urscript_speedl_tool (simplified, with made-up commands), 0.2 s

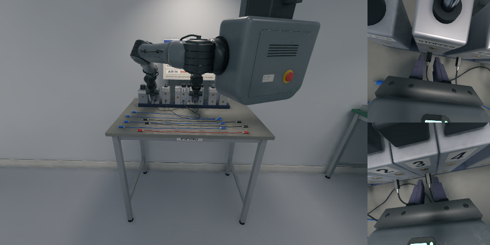R 95 426 1276, 0 86 50, 100 0 -2, 25. L -220 422 1281, 1 87 50, 100 0 -1, 26. Base. Camera 504, 1 44 90, 100 -2 0

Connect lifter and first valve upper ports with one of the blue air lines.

right: speedl(in_tool([-0.043, 0.011, -0.110, -0.22, 0.00, 0.38]), a=5)
right: rq_move(186)
left: speedl(in_tool([-0.043, -0.011, -0.098, 0.19, 0.01, -0.33]), a=5)
left: rq_move(186)
set_base([0.000, 0.000, 0.00])
